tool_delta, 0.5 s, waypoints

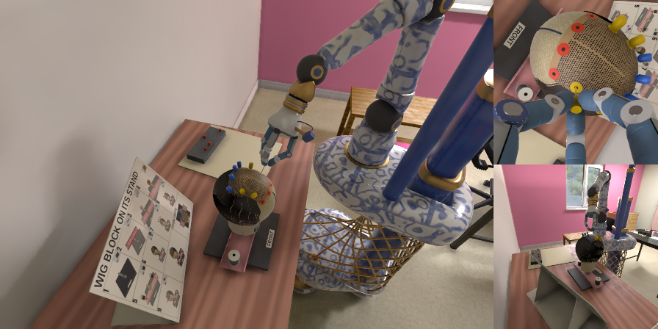R 67 512 522, -39 84 -38, -92 -36 14, 5, tips 0 -10 146, 10 5 146, -8 5 146. Base. Camera 823, 2 71 70, 100 -2 0

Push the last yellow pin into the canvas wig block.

R506505508502497500524t500525483i467481469m532482472 B500500500
